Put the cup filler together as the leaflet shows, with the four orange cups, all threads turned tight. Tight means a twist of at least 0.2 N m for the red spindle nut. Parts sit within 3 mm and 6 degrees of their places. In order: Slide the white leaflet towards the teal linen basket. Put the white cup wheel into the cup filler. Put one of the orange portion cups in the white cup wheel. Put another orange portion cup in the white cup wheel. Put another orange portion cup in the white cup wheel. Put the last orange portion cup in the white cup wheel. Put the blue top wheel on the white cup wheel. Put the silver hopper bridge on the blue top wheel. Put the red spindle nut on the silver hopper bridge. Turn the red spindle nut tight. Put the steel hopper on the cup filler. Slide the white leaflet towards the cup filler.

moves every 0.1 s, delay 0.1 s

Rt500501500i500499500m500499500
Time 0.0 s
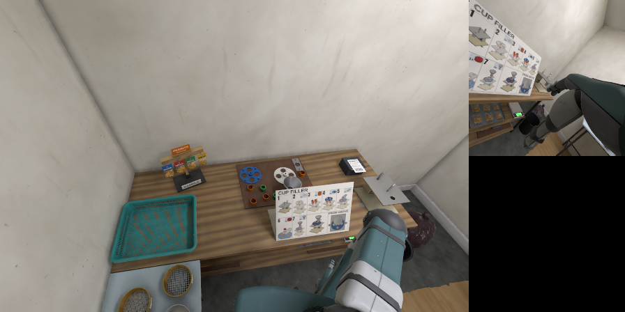C546 R597733311529588538562453563096t515488623i521606624m504606625e608637318

R500498504499499501500t500512501i500488501m500488500
R500494509497497501500t500511501i500486501
R500490517495495502500t500514501i500487500m500488500
R500487524493493503500t500513500i500488500m500488500
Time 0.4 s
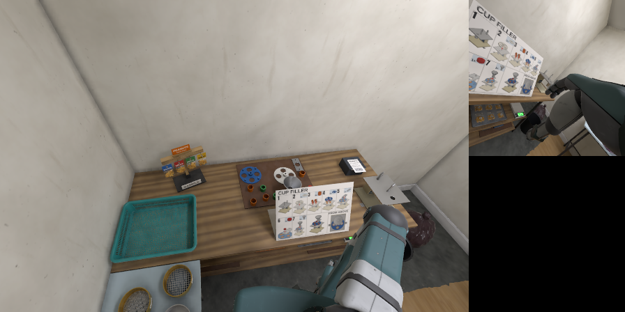C546 R597731314527589536560455566080t515499624i521593625m504596625e608633319

R500483530491491503500t500512500i500488500m500488500
R500479537490489503500t500512500i500488500m500488500
R500476542488489504500t500511500i500490500m500488500
R500475544487489504500t500509500i500495500m500495500
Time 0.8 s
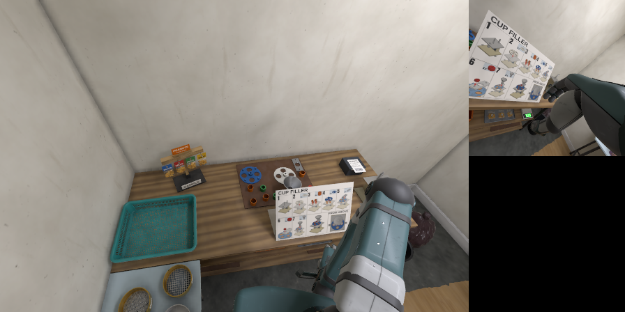C546 R597723329517595525550470581048t515515625i521577625m504579625e599603326

R499475545487489504500t500502500i500497500m500495500
R499476546486489504500t500502500m500497500
R498477546486489504500t500507499i500493499m500496499
R497478546486489503500t500501500i500499500m500499500
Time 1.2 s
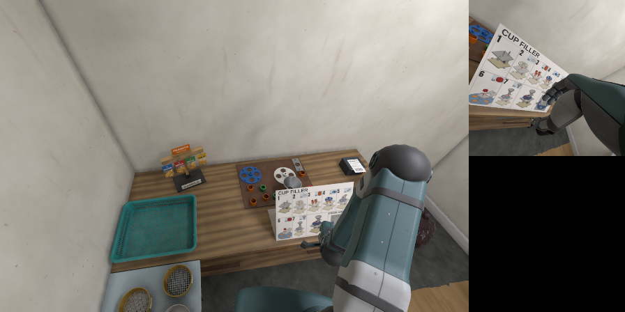C546 R596714346511599510539487591040t515519625i521574625m504574625e589581323

R497480545486489503500t501509498i500494499m500496499
R497481545485490503500t500498500i500503500m500500501
R496483545485490503500m500501500
R495484544485490503500
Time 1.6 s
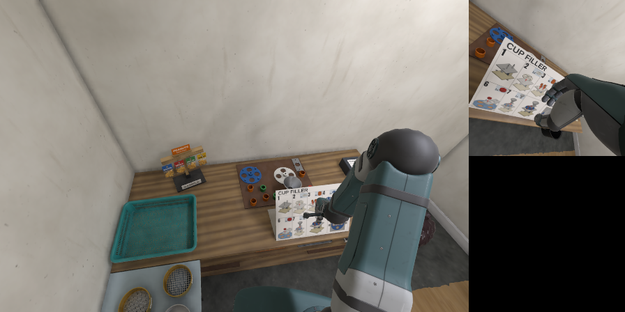C546 R595706364507599490525508597032t515524624i521571625m504572625e579567318

R494487544485490503500
R494489543486490503500
R494491543486490503500
R493491543486490503500
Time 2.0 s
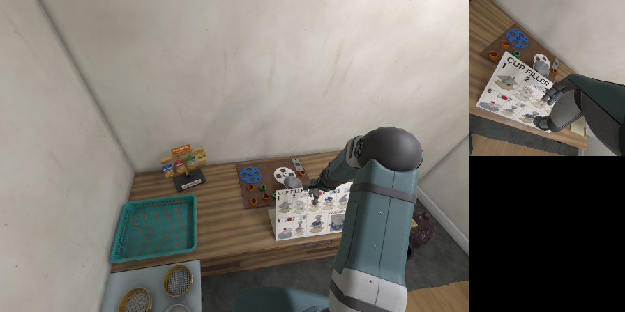C546 R593700382507595470509529595037t515521624i521573625m504574625e575568321

R494492541486491503500
R494494537488492503500
R495499533490493502500
R495506530491494502500
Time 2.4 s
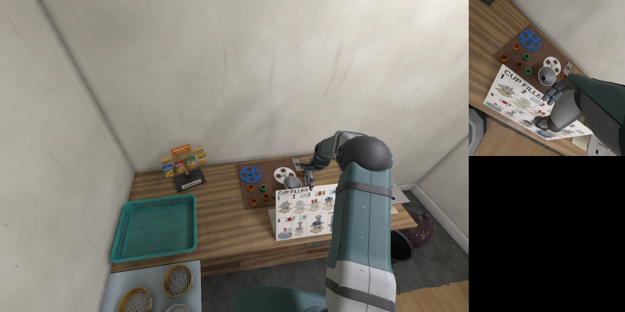C546 R590697399508587452495549587038t515521624i521573625m504574625e573584331

R496515526493495502500
R497523523495496501500
R497525518496497501500
R498522514
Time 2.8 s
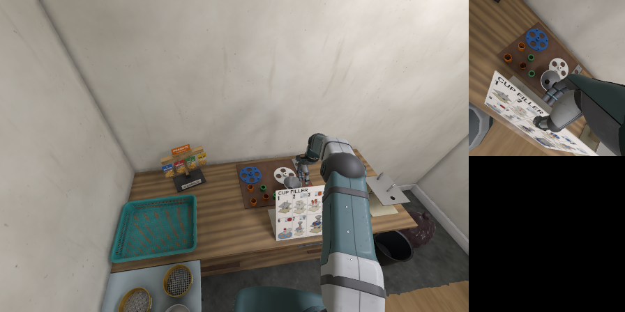C546 R588704408510583445489556582038t515521624i521573625m504574625e572600336

R499514509499499500500
R500506504
R500501500
hold
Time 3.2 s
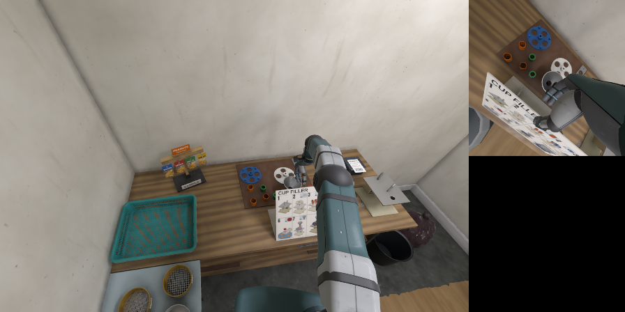C546 R587709411510582443487558581038t515521624i521573625m504574625e572614338

Rt500501500m500499500
R501504498t500504500i500496500m500496500
R502510494499500500500
R502515490t500501500i500501500m500501500
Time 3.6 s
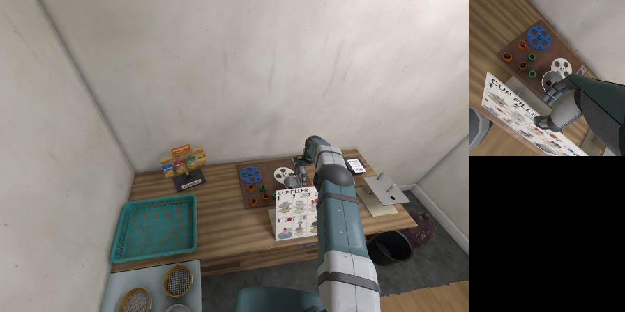C546 R588711410510581443487558580032t515524624i521570625m504571625e572614338

R503518489498501500500t501508498i500496499m500498499
R503517490t500503500i500497500m500495500
R502514491498501500500m500496501
R501509494t499500501i500498501m500496501
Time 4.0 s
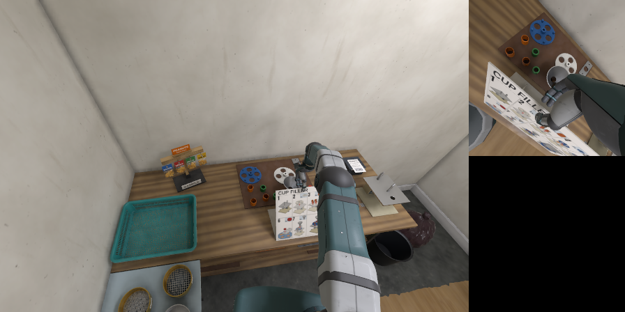C546 R589718405509580441488560579025t516527624i521568625m504567625e573616338

R501504497t500502501i500497501m500497500
Rt500502500i500499500m500498499
Rt501514496i500491497m500494498
R500500500500500500500t500505500i500494500m500495500
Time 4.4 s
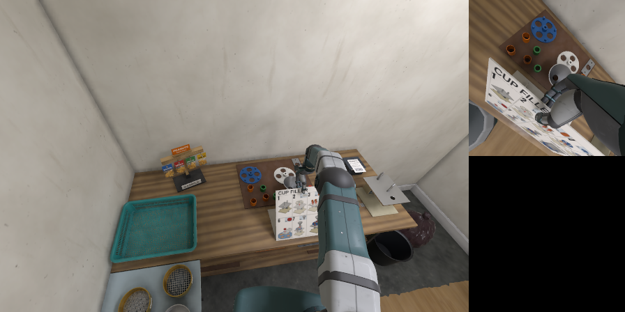C546 R589719405509580440488560579021t515529624i521565625m504565625e573616338

Rt500501501i500497501
Rt499498502i500499501m500497501
Rt500502500i500495500m500496500
Rt500504500m500495500
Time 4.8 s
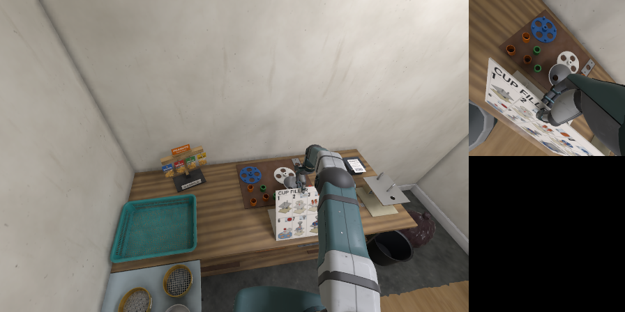C546 R589719405509580440488560579011t515534624i521560625m504559625e573616338

Rt500505500i500495500m500495500
Ri500495500m500495500
Rt500504500i500495500m500499500
Rt500502500m500499500
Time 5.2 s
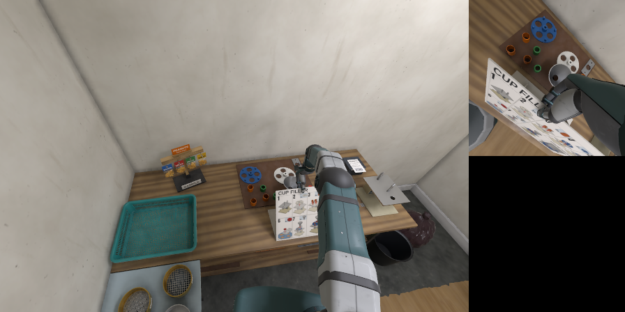C546 R589719405509580440488560579001t515538625i521554626m504554626e573616338

Rt501513495i499492496m500495497
Rt503524489i499486492m500491495
Rt504530485i498481490m501489494
Rm501490495
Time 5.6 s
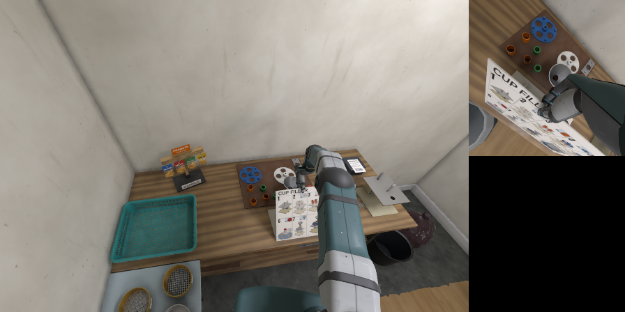C546 R589719404509580440488560579000t516540624i522553625m504553625e573616338

Rt503528486
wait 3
R499499500
R498499499
R497499499
R497499499
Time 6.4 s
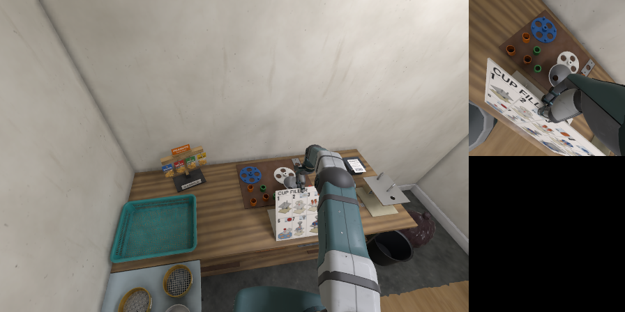C546 R589719404509580441488560579000t516541624i522552625m504553625e573616338

R497500499
R497500499
R496499498
R495499498
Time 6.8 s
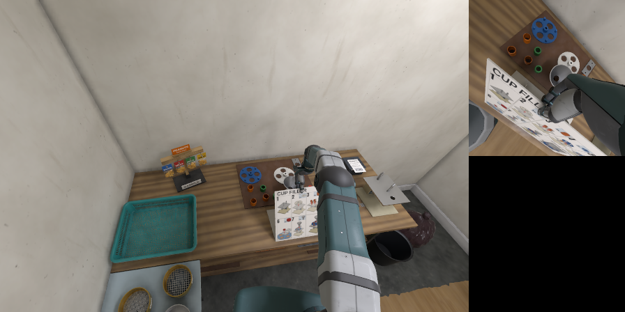C546 R588719404509580441488560579000t516541624i522552625m504553625e573615338

R495499499
R496499499
R495499498
R495500498
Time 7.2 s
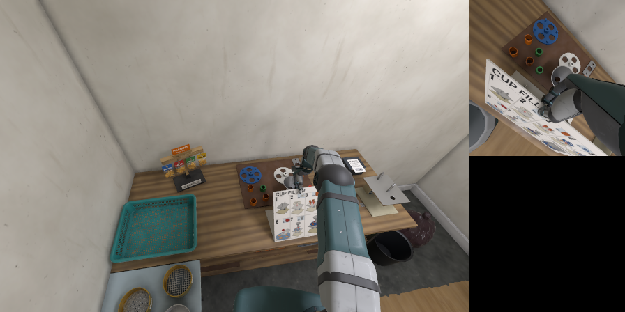C546 R586719403509580441488560579000t516541624i522552625m504553625e572613338

R497500499500501500500
hold
hold
R495499497
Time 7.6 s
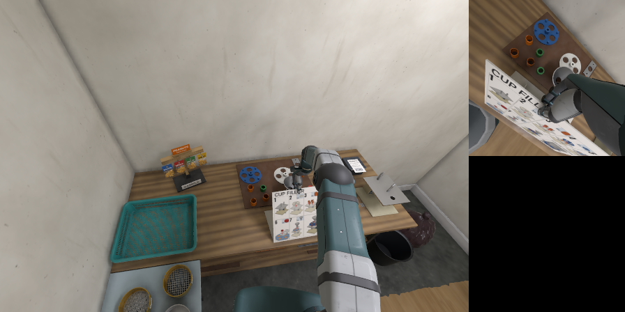C546 R584719403509580441489560579000t516541624i522552625m504553625e571612338

R489499495
R483499494
R478499493
R473499492
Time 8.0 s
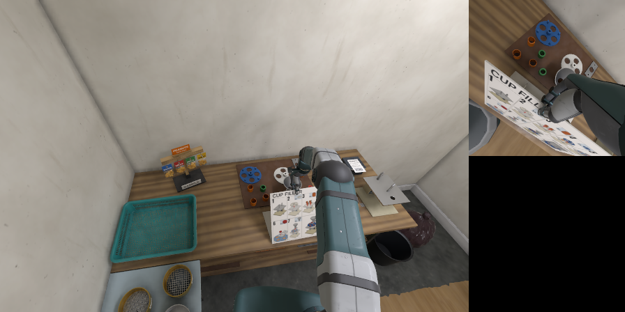C546 R580719401509580441489560579000t516540624i522552625m504553625e569609339

R470500491500501500500
R467500490
R465499490499501500500
R464499490499502500500
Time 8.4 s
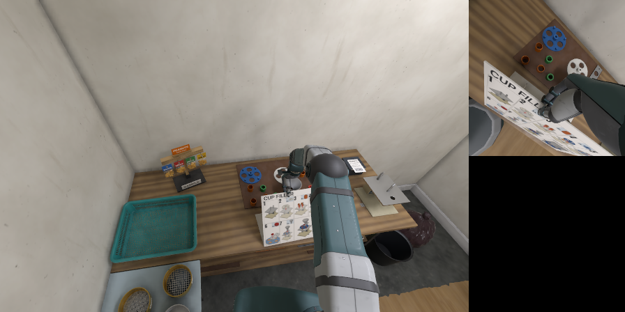C546 R566719397508580441489560579000t515540624i522552625m504553625e561601339

R465500491500503500500
R465499492500503500500
R465500493500504500500
R465500494500506500500t505528486
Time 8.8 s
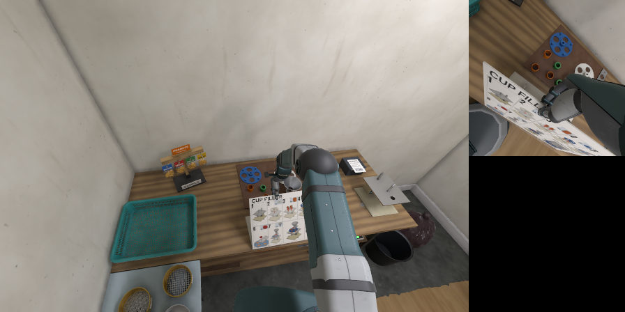C546 R553719393506580440491560580000t515540624i522552625m504553625e555598338

R466500495500507500500
R470500496499507500500
R474500497499506500500
R479500498500506500500
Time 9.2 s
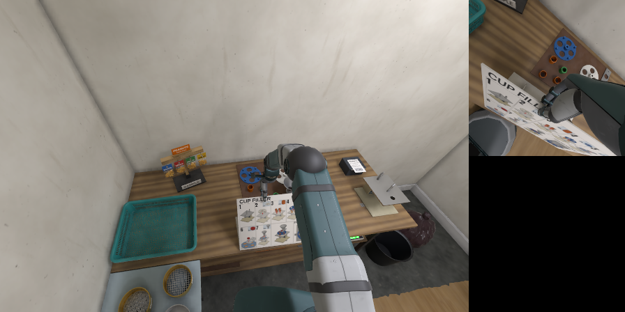C546 R539719391501580440498560580000t515540624i522552625m504554625e547596338

R484499498500505500500
R492499498
R497500499
hold
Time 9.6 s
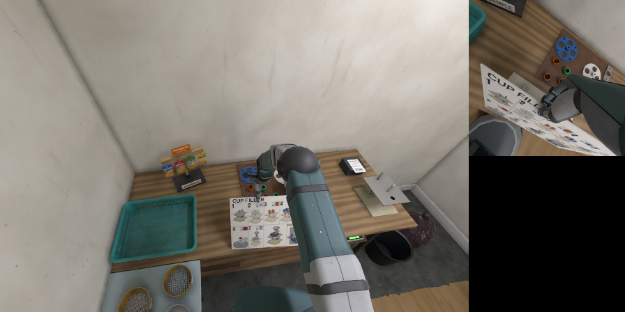C546 R532719390497580440503560580000t515540624i522551625m504554625e543596337

hold
R497500500500503500500
R494500499500506500500
R490500499500508500500
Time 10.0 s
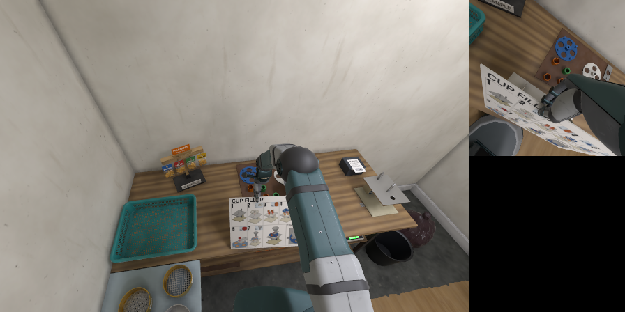C546 R531719390496580440505560580000t515540624i522551625m504554625e543596337

R489500499500509500500
R487500500500511500500
R486500500500512500500
R486500501500513500500t506530485m501489494
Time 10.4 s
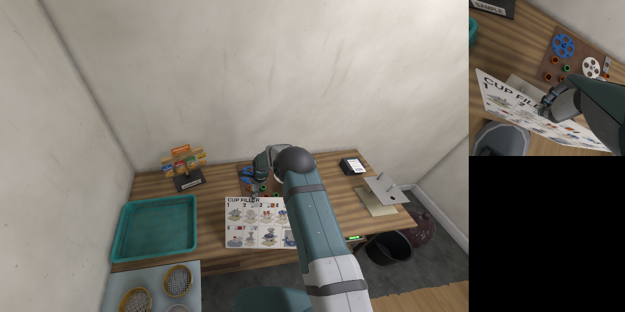C546 R526719390488580441516560578000t515540624i522551624m504554625e541596337

R487500502500514500500
R486500503499514500500
R484500503499513500500
R484500504500513500500
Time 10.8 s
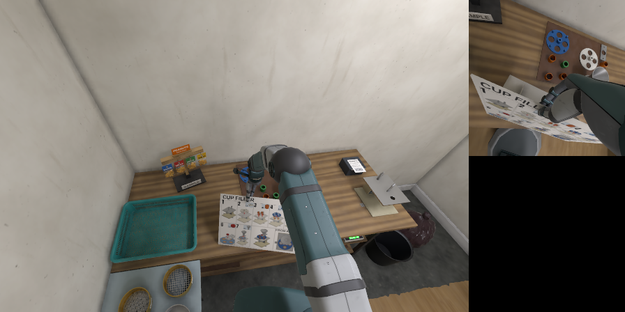C546 R518719391475580445533560573000t515540624i522550624m506555625e537597336

R485500504500513500500
R487500505500513500500
R489500506500513500500
R492499506500512500500t508530485
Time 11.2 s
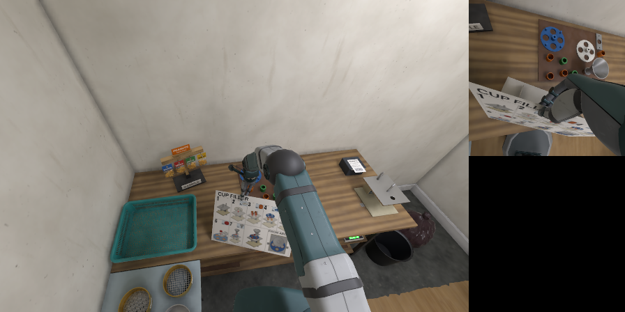C546 R513719393467580450544560567000t514540624i522550624m506555625e535598336

R494500504500511500500
R495500503500509500500
R496500503500506500500
R498500502500504500500
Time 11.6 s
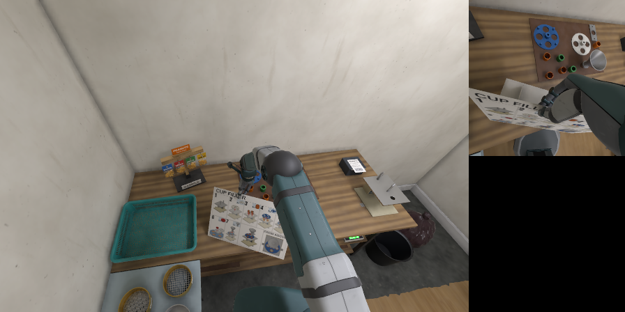C546 R510719395460580455553560560000t514540624i522549624m506556625e534599336

Rt510530485i497485493m498486494
hold
R500500500500500500500
Rt512533482i497485491m502484492
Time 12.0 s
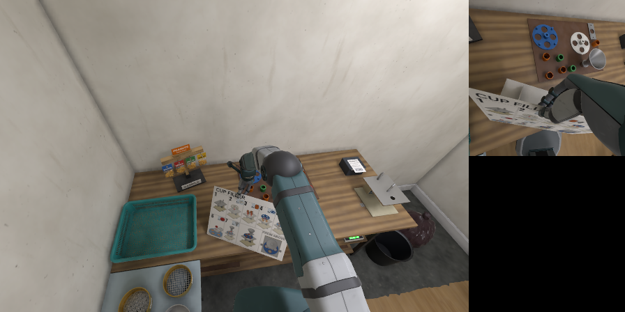C546 R509719395459580456554560559000t513539624i523548624m503556626e533599336

R498498499500502500500t512535481i497484491m503483491
R496497499500504500500
R495496499499506500500i499484491
R495496499499508500500
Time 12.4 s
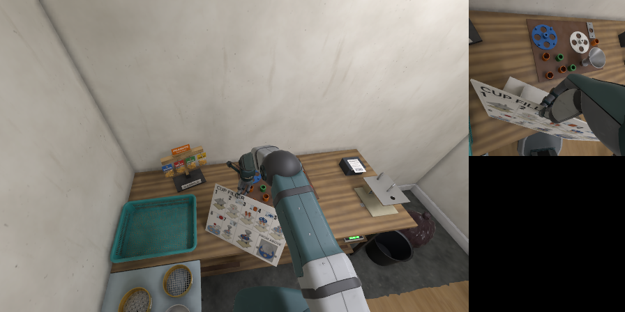C546 R508719395458580458556560557000t512539624i520550624m501555626e533598336

R496497500500509500500
R497499500500510500500
R497499500499510500500
R497499501499510500500
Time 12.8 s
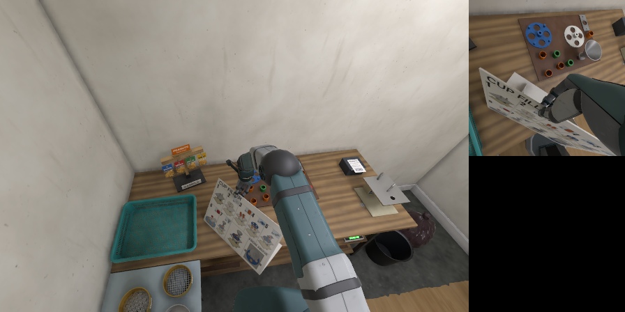C546 R506718395452580464564560548000t514539624i520550624m501554625e532597335

R497499503499510500500
R497500504499510500500
R496500505500510500500
R496499506500510500500
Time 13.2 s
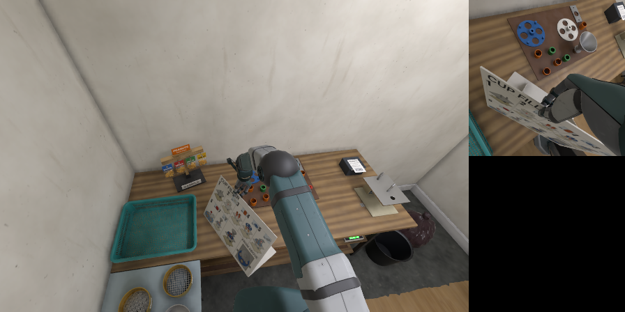C546 R505718397447580471570560539000t514539624i520550624m501554625e531598335

R496499506500510500500
R496499505499509500500
R497499504499507500500
R498499504499505500500
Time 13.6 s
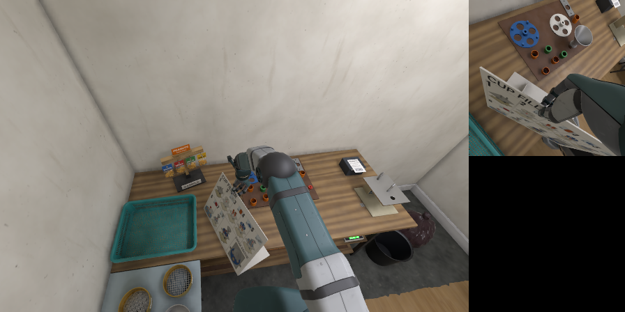C546 R503718399444580478574560529000t514539624i520550624m501553625e530599335

R500499502500503500500
Rt511536480i500484492
hold
R500499500499500500500
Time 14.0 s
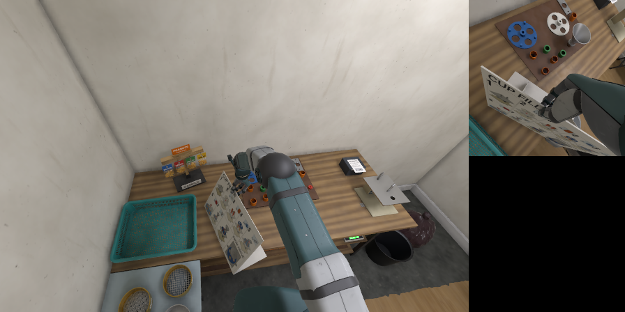C546 R502718400443580480575560527000t514539624i519550624m501553625e530600335

hold
hold
R498499504
R496499509499501500500
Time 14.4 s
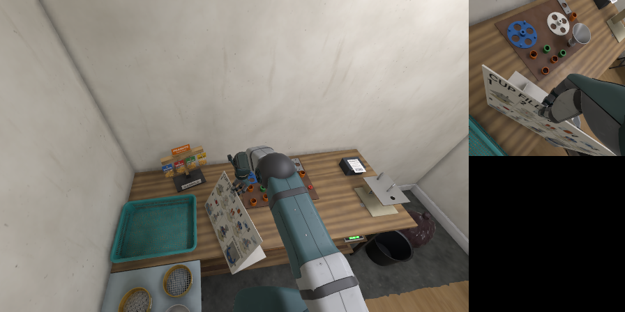C546 R502718401443580480575560527000t514540624i519551624m501553625e530601336

R494499513499502500500
R493499515500502500500
R493499515500502500500i501484493m504485491
R494500514
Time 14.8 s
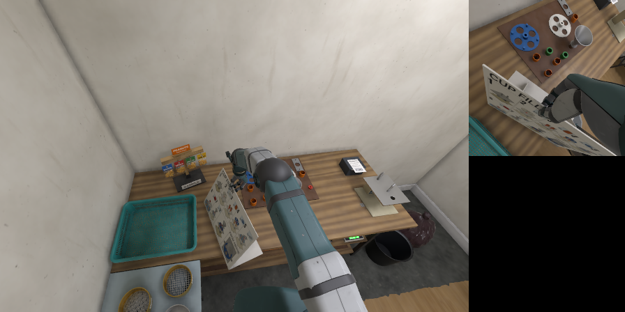C546 R499718407443580481576560525000t514540624i519551624m502553625e529607336

R496500510500500500500
R498501506500498500500t508534481i500482491m500486492
R499502503500497500500
R500503501500497500500t506527487i500486493m498490494
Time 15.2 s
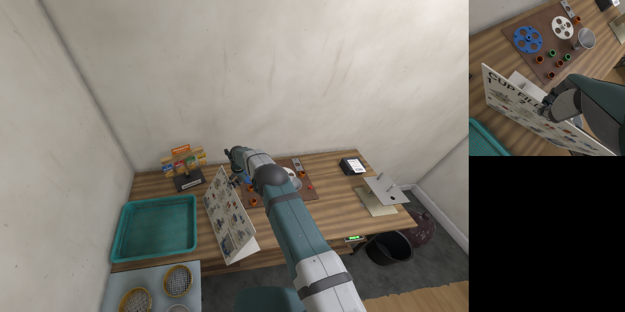C546 R497718410443580480576560526000t516540624i520551625m508553625e529612337

R500502500500498500500t502510497i500496499m497497499
Rt500499500i499501500m499501500
Rt500497500i499503500m500504500
Rt500496500i500505500m500505500
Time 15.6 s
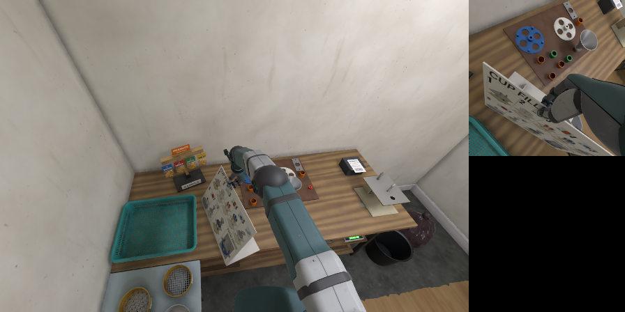C546 R497719410444580479575560528002t516537624i520553625m506555625e529614337

Rt500489500i500513500m500512500
Rt499491500m499509500
Rt499494500i500507500m498506500
Rt500499500
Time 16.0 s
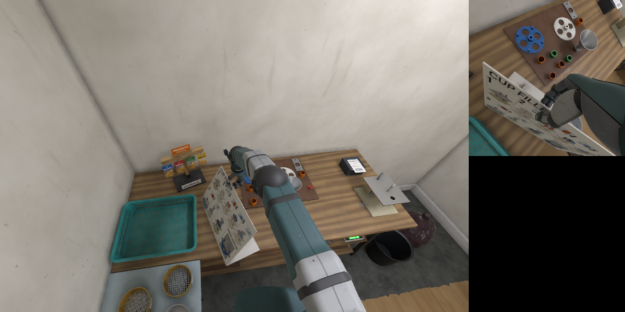C546 R497719410444580479575560528021t515529624i520565625m506565625e529614337

hold
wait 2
R503495501t500490500i501510500m500510500
R505490502500501500500
R507486503
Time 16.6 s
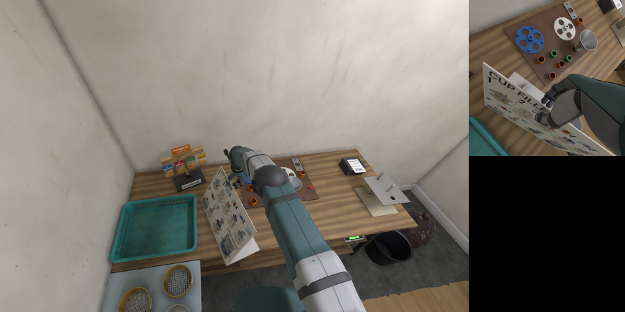C546 R498718410444580479575560528026t515527625i521567625m504568625e529613337

R509484503500502500500i500503500
R511479505
R514473506501501500500
R518466510504499501500
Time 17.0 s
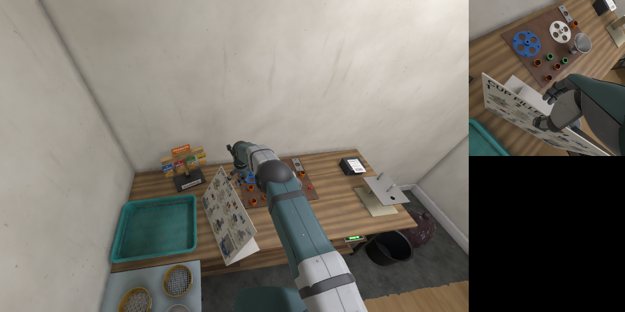C546 R502710412443580481576560526041t515519624i521575625m504575625e532605337

R522461512506497501500
R522460514509493501500
R521462515511490501500
R520464516513488500500
